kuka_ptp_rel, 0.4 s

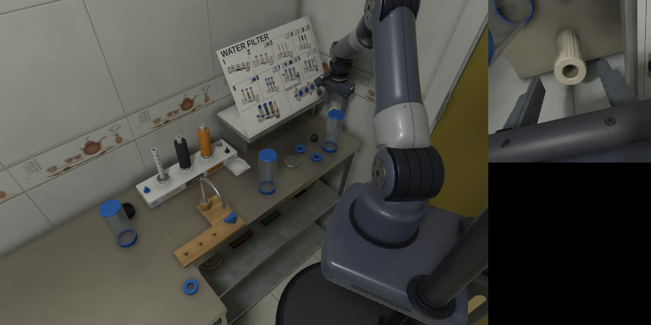R joints 61 55 71 -6 50 56, 311 -489 913, -4 -10 -99, 92 -39 0, 64. Torso joints 571. Base. Camera 141 544 1614, 35 -62 -71, -89 -46 -3

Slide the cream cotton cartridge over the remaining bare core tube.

PTP_REL {A1 0.12, A2 3.71, A3 -0.66, A4 -0.29, A5 -3.05, A6 0.32}
